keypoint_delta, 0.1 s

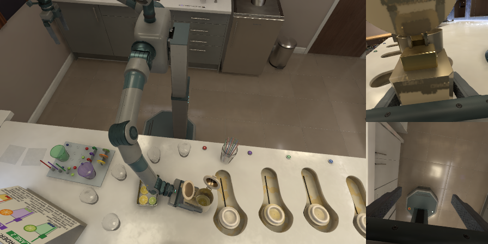R -738 805 1171, 0 100 0, 9 0 100, 128. L 111 1141 262, 93 26 -24, -25 0 -97, 86. Base. Camera 1202, 1 83 55, 100 -1 0

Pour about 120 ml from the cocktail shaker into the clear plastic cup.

R500500500500500500500500500 L500500500502500510497500491 B500500500
